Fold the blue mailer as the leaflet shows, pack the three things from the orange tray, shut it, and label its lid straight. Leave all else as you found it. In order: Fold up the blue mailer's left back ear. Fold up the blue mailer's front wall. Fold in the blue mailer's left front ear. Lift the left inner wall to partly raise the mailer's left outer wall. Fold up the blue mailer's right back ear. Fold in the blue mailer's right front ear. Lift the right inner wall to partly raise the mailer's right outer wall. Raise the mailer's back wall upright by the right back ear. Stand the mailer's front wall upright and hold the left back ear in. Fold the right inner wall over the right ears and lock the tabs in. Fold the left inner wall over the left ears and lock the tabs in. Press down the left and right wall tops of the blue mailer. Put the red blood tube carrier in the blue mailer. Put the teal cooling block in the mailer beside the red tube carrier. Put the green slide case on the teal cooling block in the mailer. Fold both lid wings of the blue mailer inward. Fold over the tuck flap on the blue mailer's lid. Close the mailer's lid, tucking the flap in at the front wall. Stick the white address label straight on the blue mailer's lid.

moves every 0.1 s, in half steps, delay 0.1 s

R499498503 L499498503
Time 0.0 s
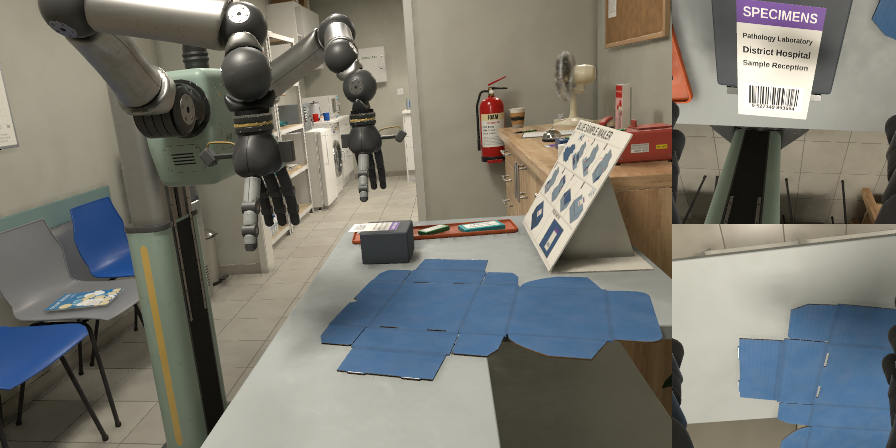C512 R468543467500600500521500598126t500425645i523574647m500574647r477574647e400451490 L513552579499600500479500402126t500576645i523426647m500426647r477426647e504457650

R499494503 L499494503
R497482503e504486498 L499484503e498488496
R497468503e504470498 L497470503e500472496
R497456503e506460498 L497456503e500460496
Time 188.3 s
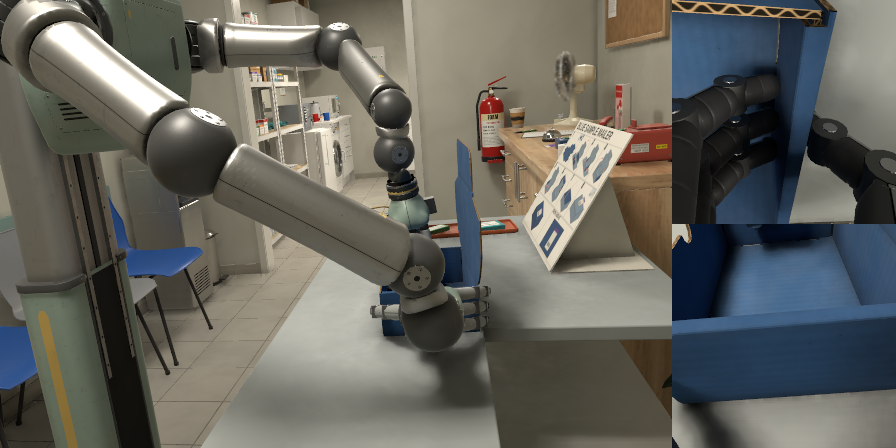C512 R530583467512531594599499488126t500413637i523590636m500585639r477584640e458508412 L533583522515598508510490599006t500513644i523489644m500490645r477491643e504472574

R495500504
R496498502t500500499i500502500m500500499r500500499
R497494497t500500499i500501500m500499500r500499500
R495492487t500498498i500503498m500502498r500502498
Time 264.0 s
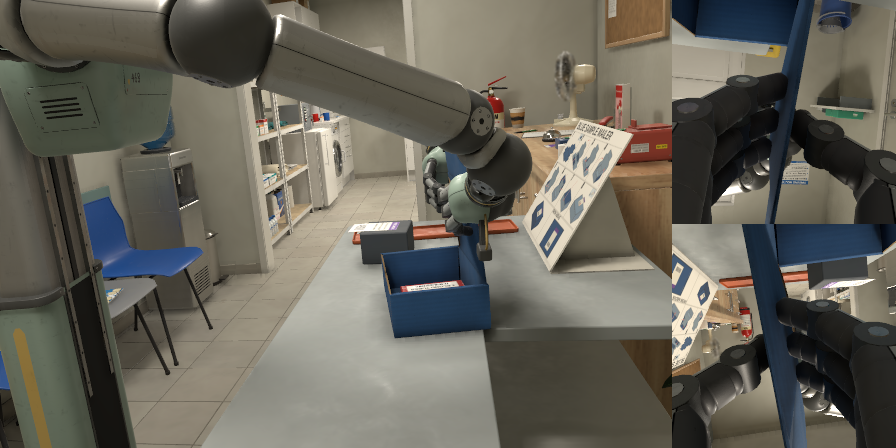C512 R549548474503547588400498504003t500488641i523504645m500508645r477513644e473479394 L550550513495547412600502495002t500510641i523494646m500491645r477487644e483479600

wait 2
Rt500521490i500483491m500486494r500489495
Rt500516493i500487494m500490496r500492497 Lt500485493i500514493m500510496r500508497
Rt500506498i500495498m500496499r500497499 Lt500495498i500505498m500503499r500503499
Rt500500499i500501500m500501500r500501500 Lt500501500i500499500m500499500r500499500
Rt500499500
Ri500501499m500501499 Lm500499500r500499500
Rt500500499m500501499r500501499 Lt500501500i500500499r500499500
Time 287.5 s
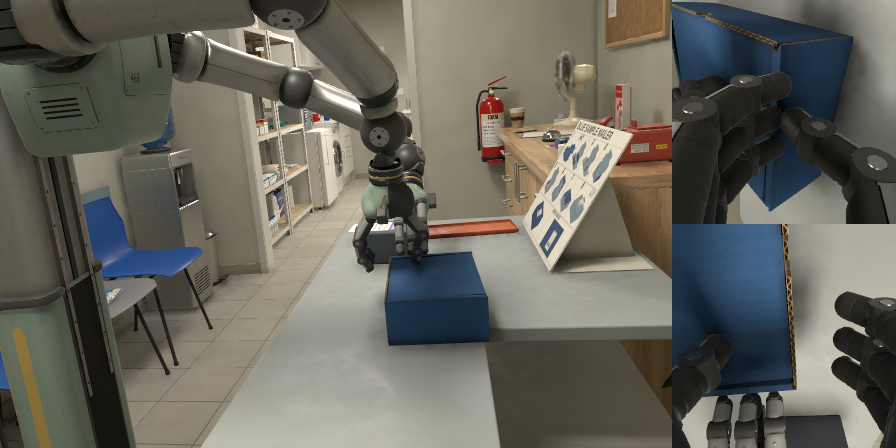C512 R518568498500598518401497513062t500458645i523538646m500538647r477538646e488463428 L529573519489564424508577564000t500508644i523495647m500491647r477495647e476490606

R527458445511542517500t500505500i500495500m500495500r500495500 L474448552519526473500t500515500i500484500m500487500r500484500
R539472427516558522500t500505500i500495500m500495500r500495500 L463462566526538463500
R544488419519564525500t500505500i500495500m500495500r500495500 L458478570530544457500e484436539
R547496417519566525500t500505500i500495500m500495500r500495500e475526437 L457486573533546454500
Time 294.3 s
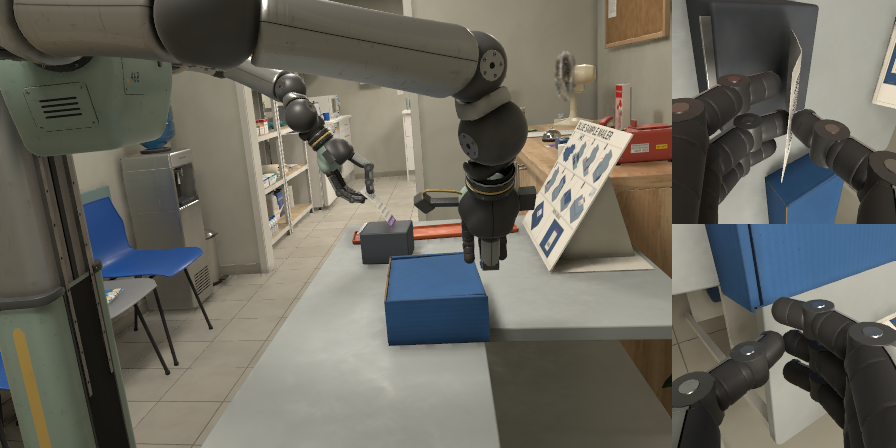C512 R549557449508581558511441580000t500492645i523502646m500506647r477505646e471476391 L511553581556582487580442481000t500515643i523489647m500499642r477489647e424465644

L504454453498500494500
L506474426499498492500e570490481
L510490407500496489500
L513498401500496489500
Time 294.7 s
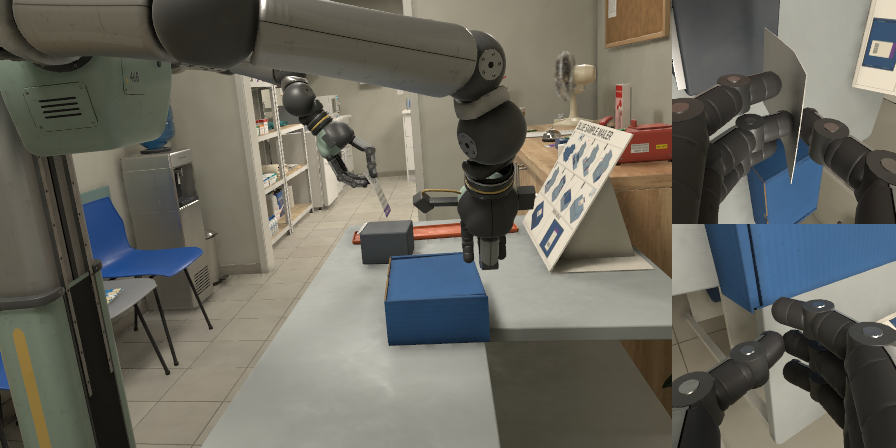C512 R548557449508581558511441580000t500492645i523502646m500506647r477505646e471476391 L513544571559580486578440482000t500514644i523489647m500499642r477489647e432464643

L508500397498498490500
L508500401498498490500e616502431
L508500406498498490500e614500419
L509500407498498490500e609502408
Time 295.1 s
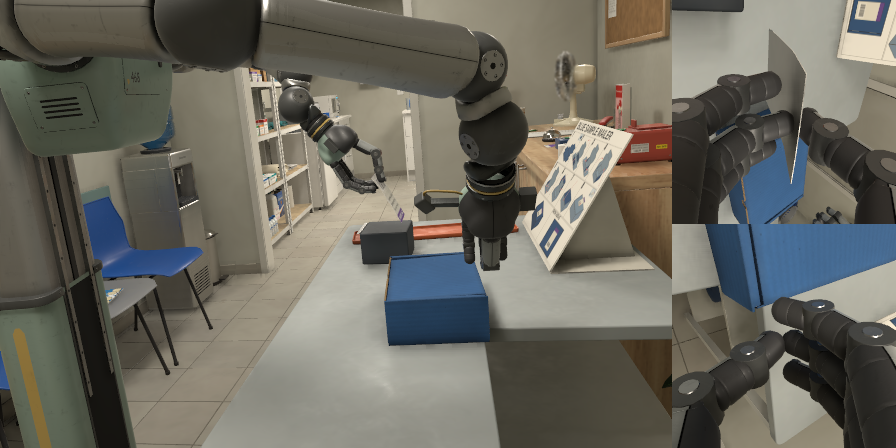C512 R549557449508581558511441580000t500492645i523502646m500506647r477505646e471476391 L516544549565575487573434484000t500514644i523489647m500499642r477489647e457464631

L508504410499498492500
L508506410499496492500
L507506414499496492500
L508506416499498492500
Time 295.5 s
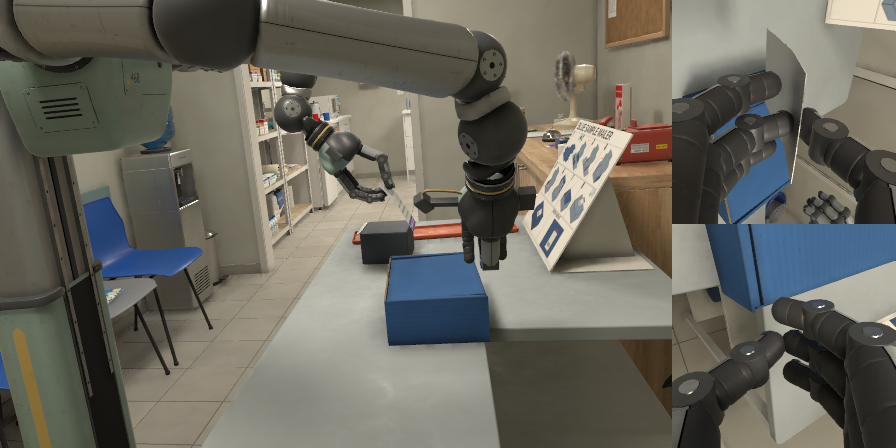C512 R549557448508581558511441580000t500492645i523502646m500506647r477505646e471476391 L518545529570570487569429487000t500514644i523489647m500499642r477489647e479466608

L506508417498498490500e555506379
L505508420496496491500e547484369
L504508422497496493500e536474370
L504510422500498494500e524472371
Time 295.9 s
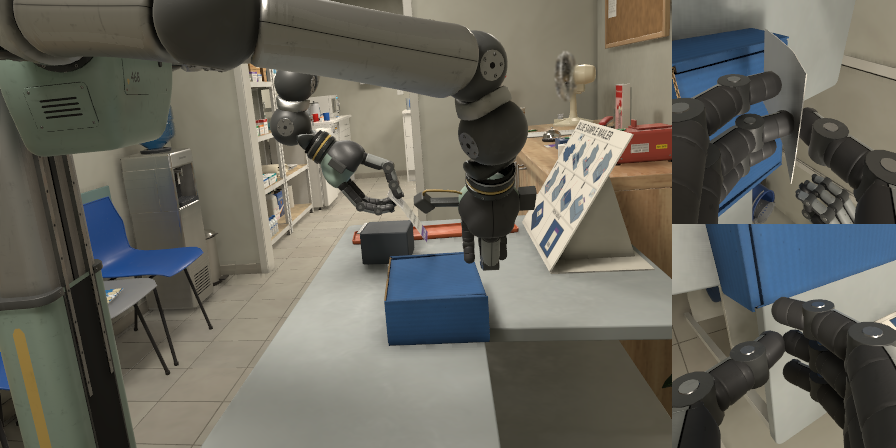C512 R549557448508581558511441580000t500492645i523502646m500506647r477505646e471476390 L521547511575565488565424489000t500514644i523489647m500499642r477489647e492466582

L505510424499498492500e514474375
L506510426499496492500e501480378
L506510426499498492500e491476382
L505510429499498492500e483478388
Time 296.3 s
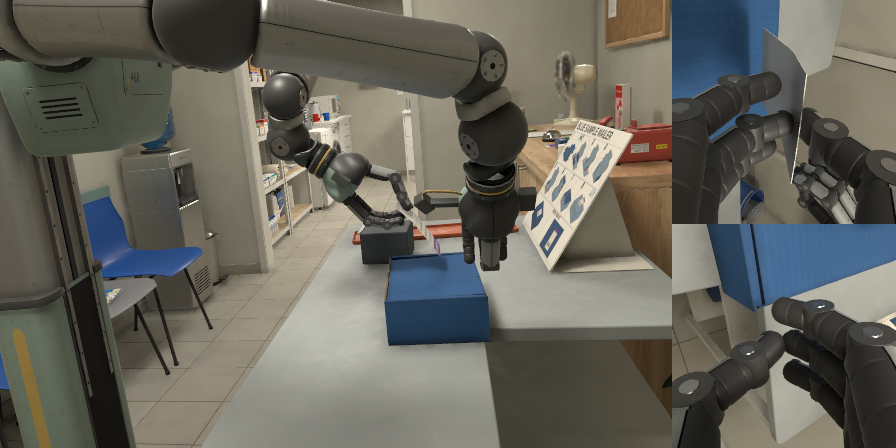C512 R549557448508581558511441580000t500492645i523502646m500506647r477505646e471475390 L523550494578561489560421491000t500514644i523489647m500499642r477489647e494461553

L504510433498498494500e482492412
L500504459498498496500
L498500490
hold
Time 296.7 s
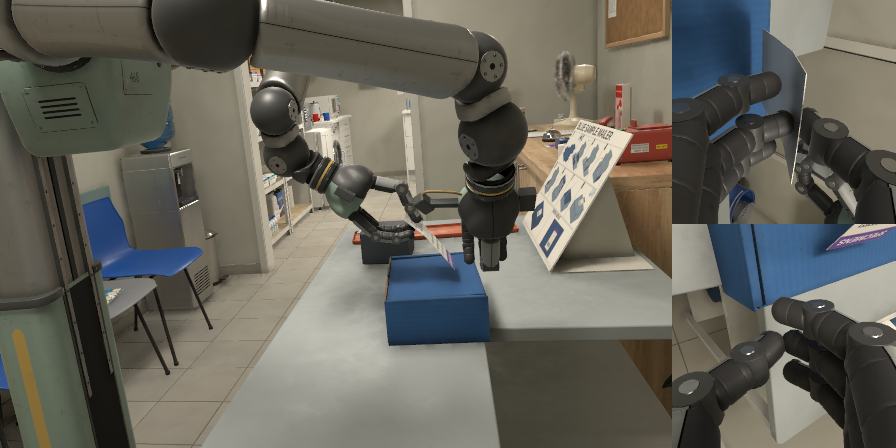C512 R549557448508581558511441580000t500492645i523502646m500506647r477505646e471476391 L524552480581557490557418492000t500514644i523489647m500499642r477489647e491459534

hold
hold
hold
hold
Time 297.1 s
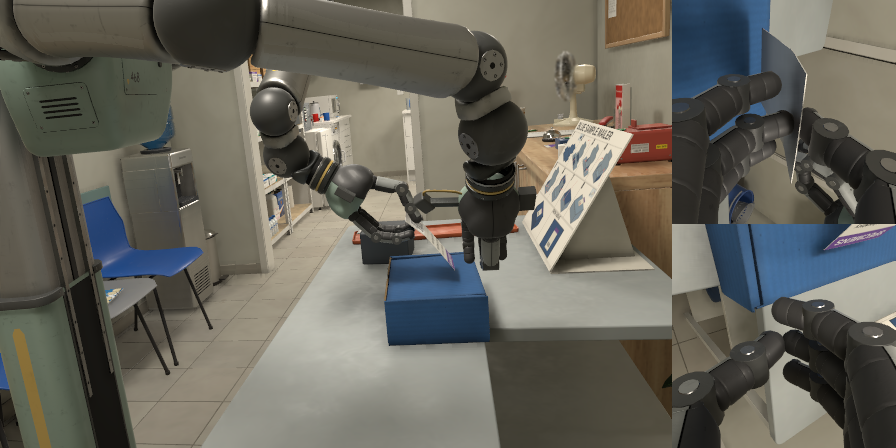C512 R549557448508581558511441580000t500492645i523502646m500506647r477505646e471476391 L524552481581557489557418493000t500514644i523489647m500499642r477489647e491459534

L495498504
hold
L497498503
hold
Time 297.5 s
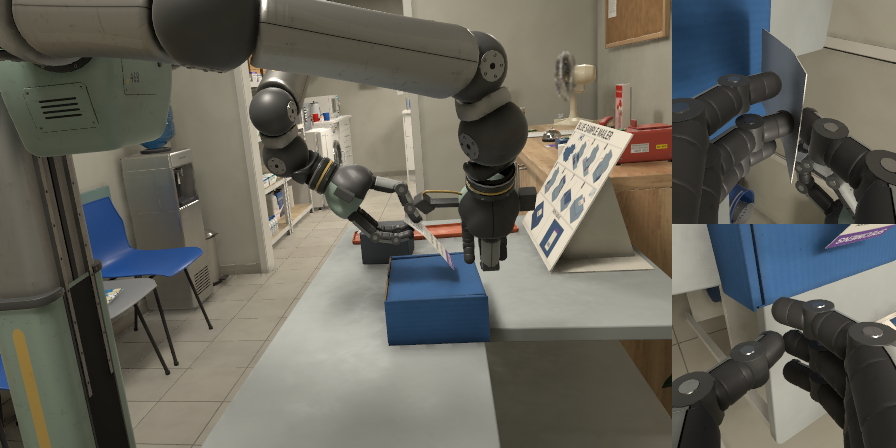C512 R549557448508581558511441580000t500492645i523502646m500506647r477505646e471476391 L524552481581557489557418493000t500514644i523489647m500499642r477489647e491459534

hold
R492504532 L506502504
R488512564 L518504506
R485516578e516512523 L523506508
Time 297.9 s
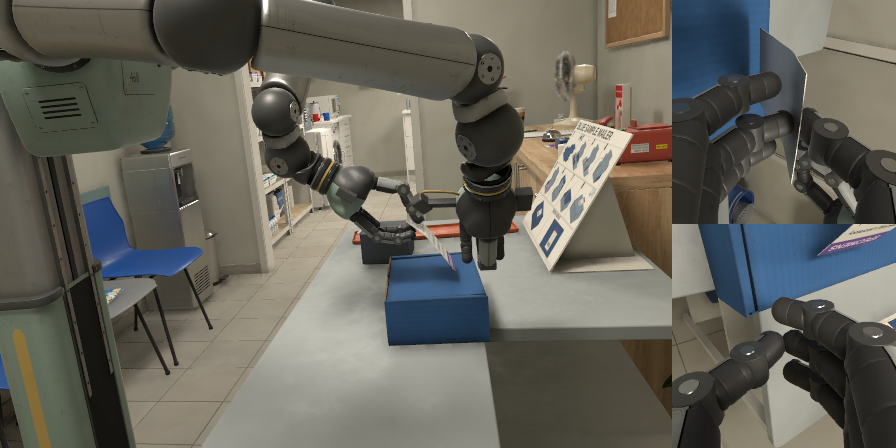C512 R548558452508581558510441580000t500492645i523502646m500506647r477505646e471476391 L525553481581557490557418492000t500514644i523489647m500499642r477489647e491459535

R485514578 L520506507
R485514573500500500500 L510508504
R485514573 L499510503
R483514572 L490510502500500504500
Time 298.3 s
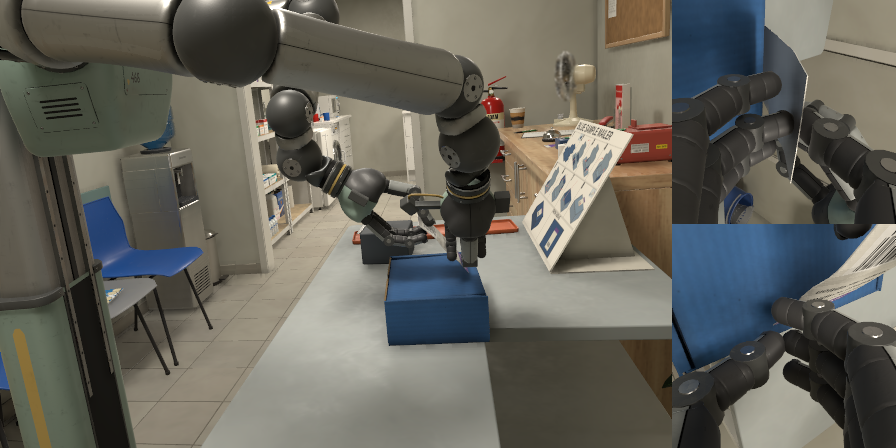C512 R545562469508581558511441580000t500492645i523502646m500506647r477505646e474479395 L529555482581557489557418493000t500514644i523489647m500499642r477489647e492459537

R484512570 L488510503501500508500
R491506545t500513494i500495498m500491496r500495498 L486510504501500508500
R496500517t500523487i500490495m500485493r500489495 L486510504501500508500
Rt500518490i500492496m500487494r500492497 L486510504501500508500
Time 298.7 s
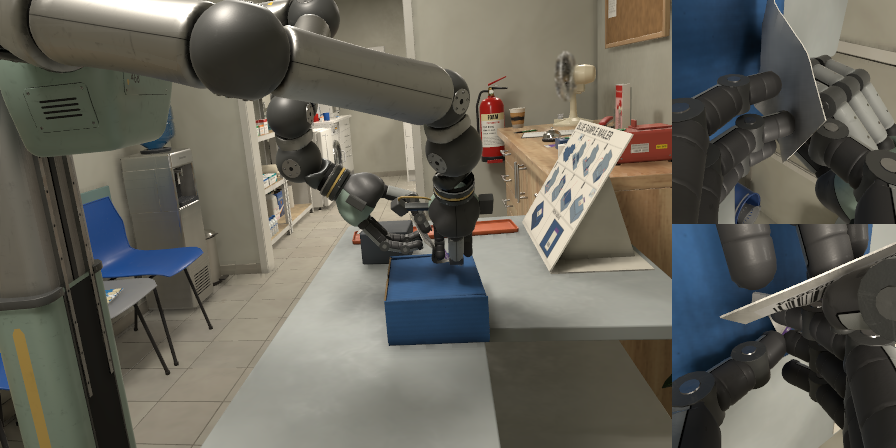C512 R543565480508581558511441580000t500494644i523500645m500506647r477503645e476483401 L527557482578561490561421492000t500514645i523489647m500500642r477489647e492460538

Rt500512494i500498499m500489495r500498499 L486510502501500508500
Rt500511493i500501500m500486494 L486514502500500511500
Rt500514492i500499500m500484493r500499500 L486518504501500513500
Rt500517490i500497499m500483493r500497499 L487518505501500513500
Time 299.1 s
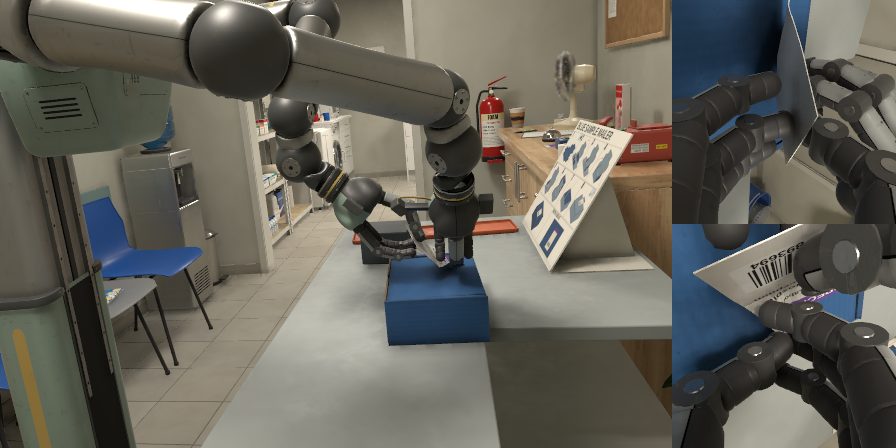C512 R543565480508581558511441580000t500497643i523495642m500509648r477498643e476483401 L525561482573567491567426491000t500514645i523489647m500500642r477489647e492460539

Rt500519488i500496498m500481492r500496498 L486518504501500513500
Rt500521485i500495497m500479490r500495497 L488518503501500513500
Rt500518488i500498499m500480491r500498499 L490520502501500513500
Rm500480491r500499500 L491520504501500513500
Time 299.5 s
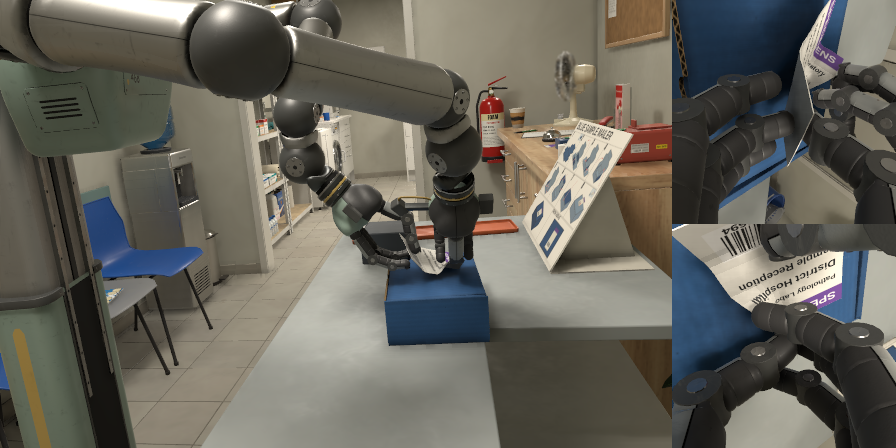C512 R543565480508581558511441580000t500500642i523491640m500510648r477494640e476483401 L522565482567574491573433490000t500514645i523489647m500500642r477489647e493462541

Rt500513491i500502501m500482492r500501501 L491518504501500513500
Rt500507495i500505503m500486494r500504503 L494510502
Rt500502498i500507504m500490496r500507504 L496502502
Rt500497500i500508504m500493497r500509504
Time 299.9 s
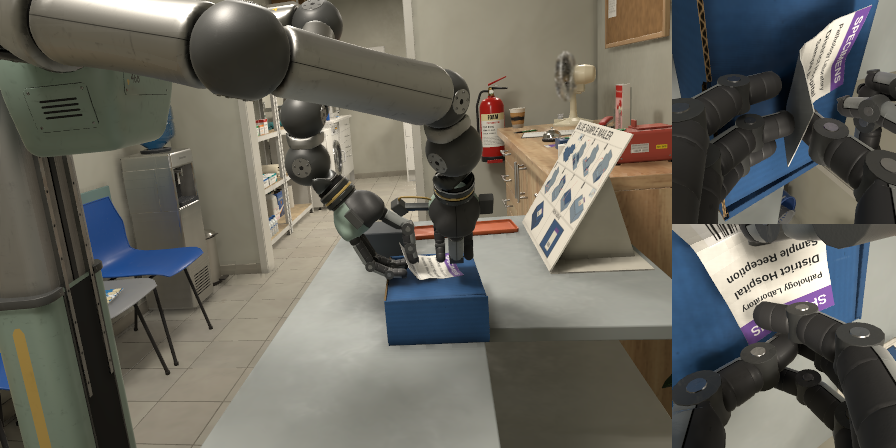C512 R543565480508581558511441580000t500499642i523494642m500510649r477496642e476483401 L521569483561578492578438490000t500514645i523489647m500500642r477489647e493463543

Rt500495501i500508503m500495498r500508503
Rt500496501
Ri500503501
R499500503t500499500m500497499 L500500504
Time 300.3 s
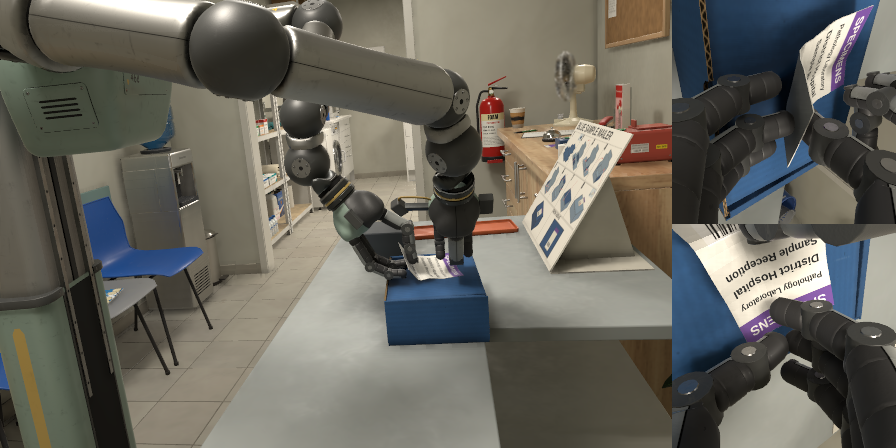C512 R543565480508581558511441580000t500493643i523502646m500508648r477504646e476483401 L521569482561578492578438490000t500514645i523489647m500500642r477489647e493463543

R500500504
Rm500497499
hold
Rt500501500
